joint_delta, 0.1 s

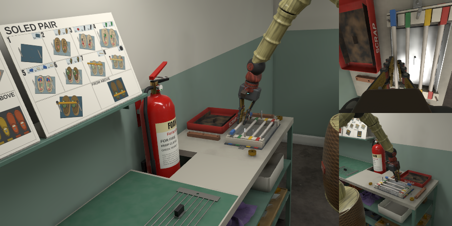R joints 31 8 45 94 11 18 67, 521 -277 66, 24 -8 -97, -92 30 -25, 11. Torso joints 210. Base. Camera 462 1263 645, 25 -91 -32, -97 -23 -9

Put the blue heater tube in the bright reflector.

R499501502499501496500496 B500500500
